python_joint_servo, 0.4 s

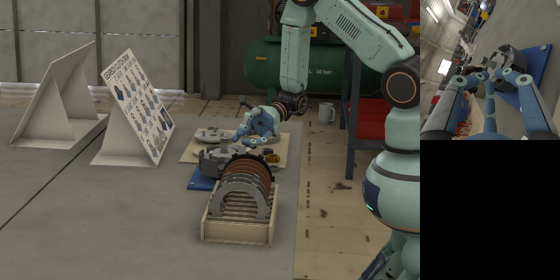R joints 42 41 128 89 84 3, 401 -67 103, 65 73 -20, -11 -17 -98, 15, tips 0 -10 146, 16 10 147, -15 9 147. Torso joints 271. Base. Camera 548 1740 644, -3 -96 -29, -100 3 1
arm.servo_j([0.733, 0.723, 2.242, 1.562, 1.464, 0.045])
arm.gripper.move(0.015)
arm.move_thumb(0.000, -0.010, 0.146)
arm.move_index(0.016, 0.010, 0.147)
arm.move_middle(-0.015, 0.009, 0.147)
torso.move(0.271)
base.move(0.000, 0.000, 0.000)

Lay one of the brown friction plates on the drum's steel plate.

arm.servo_j([0.664, 0.487, 2.294, 1.524, 1.143, 0.274])
arm.gripper.move(0.014)
arm.move_thumb(0.000, -0.014, 0.147)
arm.move_index(0.013, 0.008, 0.146)
arm.move_middle(-0.013, 0.007, 0.147)
